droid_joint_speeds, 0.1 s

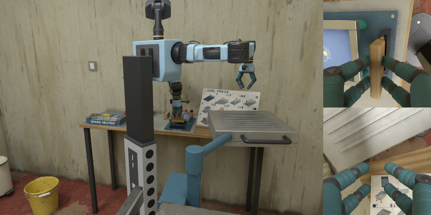R joints 88 88 -83 118 -88 94 99, 387 -387 1215, 0 0 -100, -35 94 0, 21, tips 19 -18 131, 19 18 131, -19 18 131, -19 -18 131. L joints 67 17 -120 120 -135 84 -28, 255 56 970, 18 14 -97, -78 -58 -23, 9, tips 18 11 129, 19 -14 130, -19 -14 130, -19 12 130. Torso joints 922. Base. Camera -789 -1119 1426, 59 77 -25, 79 -61 -2

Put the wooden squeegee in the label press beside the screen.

[0.00, 0.01, 0.00, 0.00, 0.00, 0.00, -0.01, 0.82, 0.000, 0.000, 0.000, 0.000, 0.000, 0.000, 0.000, 0.000, 0.000, 0.000, 0.000, 0.000, -0.02, -0.02, -0.02, -0.04, -0.02, -0.02, 0.01, 1.00, 0.000, 0.000, 0.000, 0.000, 0.000, 0.000, 0.000, 0.000, 0.000, 0.000, 0.000, 0.000, 0.000, 0.000, 0.000, 0.00]
